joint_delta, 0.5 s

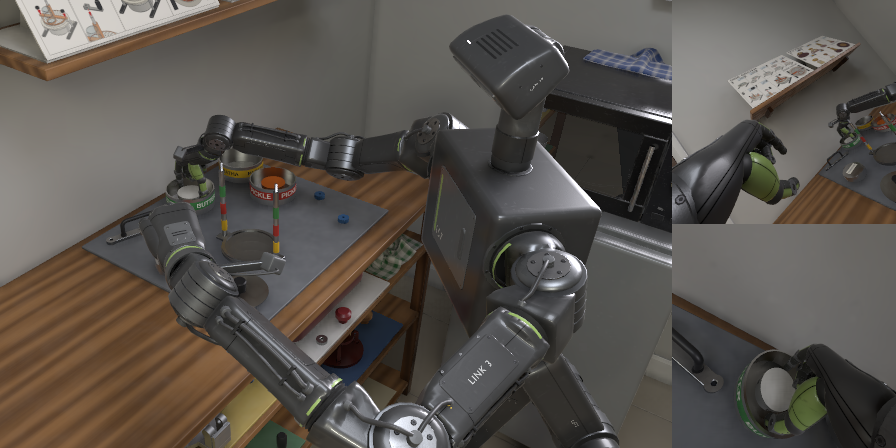R joints 37 50 -12 63 24 -71 42, 540 -617 50, 2 -1 -100, 60 -80 2, 46, tips 14 5 124, 15 89 125, 6 44 74, -10 41 66, -21 39 60. L joints 78 40 -62 90 128 -39 -45, 541 10 343, 18 -68 -71, -19 68 -71, 23, tips 15 -20 125, 15 -74 125, 6 -43 74, -9 -40 66, -21 -39 60. Torso joints 442. Base. Camera 478 849 933, -17 -81 -56, -98 18 5

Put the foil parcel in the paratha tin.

R532512498545509462471501t499500500i501500500m500500499r500500499l500500500 L500500500500500500499500t500500500i500500500m500500499l500500500 B500500500
